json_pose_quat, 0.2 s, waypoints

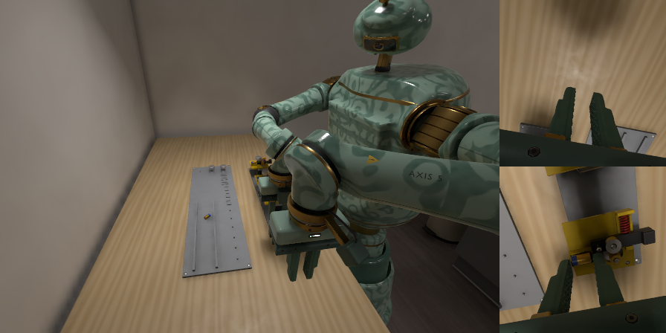R 398 134 70, 0 0 -100, -100 0 0, 25. L 429 366 147, 0 -1 -100, 100 0 0, 18. Base. Camera 567 620 495, -16 -87 -47, -99 17 1
{"right": {"position": [0.398, 0.134, 0.070], "rotation": [0.001, 0.708, -0.706, 0.001], "gripper": 0.025}, "left": {"position": [0.429, 0.366, 0.147], "rotation": [0.002, 0.706, 0.708, -0.002], "gripper": 0.018}, "base": [0.000, 0.000, 0.000]}

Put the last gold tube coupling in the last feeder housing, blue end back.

{"right": {"position": [0.403, 0.131, 0.085], "rotation": [0.001, 0.716, -0.698, 0.001], "gripper": 0.029}, "left": {"position": [0.429, 0.365, 0.147]}}
